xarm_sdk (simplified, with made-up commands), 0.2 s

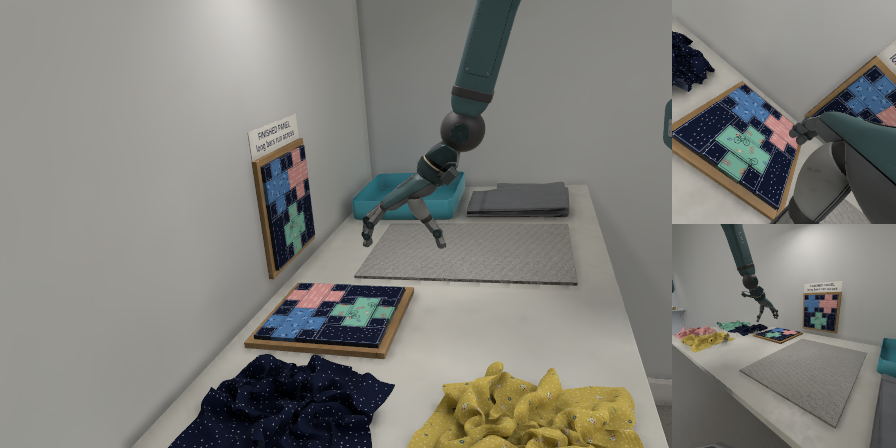R 567 -165 143, 1 4 -100, 92 -39 0, 96, tips 15 -24 116, 21 117 117, 4 118 119. Base. Camera 685 837 518, 0 -95 -30, -99 3 -10
arm.set_servo_cartesian([567.5, -165.2, 143.5, -179.9, -2.3, 67.1])
arm.set_gripper_position(850)
arm.move_thumb(15.2, -23.9, 116.1)
arm.move_index(21.2, 117.0, 117.0)
arm.move_middle(4.5, 117.9, 118.6)
base.move(0.0, 0.0, 0.0)

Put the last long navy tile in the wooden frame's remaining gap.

finish()
